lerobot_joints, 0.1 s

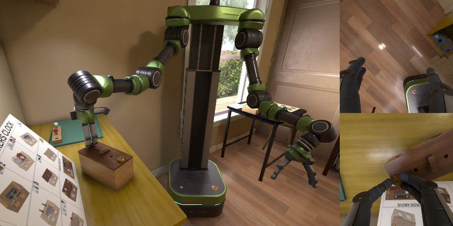R joints 27 51 47 -39 -112 -75, 612 -565 934, 0 0 -100, 79 61 0, 14, tips 0 -16 145, 12 14 147, -12 15 147. L joints 16 22 68 41 -100 58, 613 282 767, 22 -6 -97, -25 -97 0, 126, tips 0 75 145, 12 -74 147, -12 -74 147. Torso joints 615. Base. Camera 1159 -274 1258, -94 2 -34, 1 100 3
{"right_j1.pos": 27.2, "right_j2.pos": 50.7, "right_j3.pos": 47.2, "right_j4.pos": -38.9, "right_j5.pos": -111.9, "right_j6.pos": -75.2, "right_grip.pos": 11, "right_thumb_x.pos": 0.0, "right_thumb_y.pos": -16.2, "right_thumb_z.pos": 145.5, "right_index_x.pos": 11.5, "right_index_y.pos": 14.5, "right_index_z.pos": 146.8, "right_middle_x.pos": -11.5, "right_middle_y.pos": 15.1, "right_middle_z.pos": 146.7, "left_j1.pos": 16.0, "left_j2.pos": 22.0, "left_j3.pos": 67.8, "left_j4.pos": 40.9, "left_j5.pos": -99.7, "left_j6.pos": 58.2, "left_grip.pos": 100, "left_thumb_x.pos": 0.0, "left_thumb_y.pos": 75.2, "left_thumb_z.pos": 145.4, "left_index_x.pos": 11.5, "left_index_y.pos": -74.1, "left_index_z.pos": 146.5, "left_middle_x.pos": -11.5, "left_middle_y.pos": -74.1, "left_middle_z.pos": 146.5, "t1.pos": 615.4, "forward.pos": 0.0, "left.pos": 0.0, "turn_left.pos": 0.0}

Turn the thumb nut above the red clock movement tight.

{"right_j1.pos": 27.2, "right_j2.pos": 50.3, "right_j3.pos": 49.0, "right_j4.pos": -39.5, "right_j5.pos": -112.1, "right_j6.pos": -77.4, "right_grip.pos": 10, "right_thumb_x.pos": 0.0, "right_thumb_y.pos": -15.6, "right_thumb_z.pos": 145.6, "right_index_x.pos": 11.5, "right_index_y.pos": 14.1, "right_index_z.pos": 147.2, "right_middle_x.pos": -11.5, "right_middle_y.pos": 13.6, "right_middle_z.pos": 146.5, "left_j1.pos": 16.0, "left_j2.pos": 22.0, "left_j3.pos": 67.8, "left_j4.pos": 40.9, "left_j5.pos": -99.7, "left_j6.pos": 58.2, "left_grip.pos": 100, "left_thumb_x.pos": 0.0, "left_thumb_y.pos": 75.2, "left_thumb_z.pos": 145.4, "left_index_x.pos": 11.5, "left_index_y.pos": -74.1, "left_index_z.pos": 146.5, "left_middle_x.pos": -11.5, "left_middle_y.pos": -74.1, "left_middle_z.pos": 146.5, "t1.pos": 615.2, "forward.pos": 0.0, "left.pos": 0.0, "turn_left.pos": 0.0}
